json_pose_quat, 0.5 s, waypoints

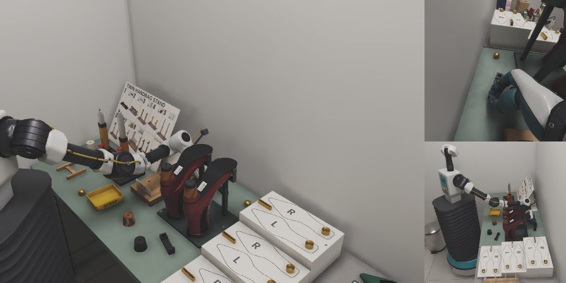R 451 -684 28, 31 -36 -88, -81 -58 -5, 3, tips 15 36 124, 23 53 125, 6 54 124, -10 40 64, -21 39 58. Base. Camera -948 -849 1076, 85 11 -52, 12 -99 0
{"arm": {"position": [0.451, -0.684, 0.028], "rotation": [0.093, 0.859, -0.448, 0.229], "gripper": 0.003, "thumb": [0.015, 0.036, 0.124], "index": [0.023, 0.053, 0.125], "middle": [0.006, 0.054, 0.124], "ring": [-0.010, 0.040, 0.064], "little": [-0.021, 0.039, 0.058]}, "base": [0.000, 0.000, 0.000]}

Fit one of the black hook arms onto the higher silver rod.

{"arm": {"position": [0.464, -0.669, 0.095], "rotation": [0.089, 0.871, -0.424, 0.229], "gripper": 0.000, "thumb": [0.016, 0.053, 0.118], "index": [0.021, 0.044, 0.121], "middle": [0.005, 0.046, 0.121], "ring": [-0.010, 0.040, 0.059], "little": [-0.020, 0.040, 0.054]}}
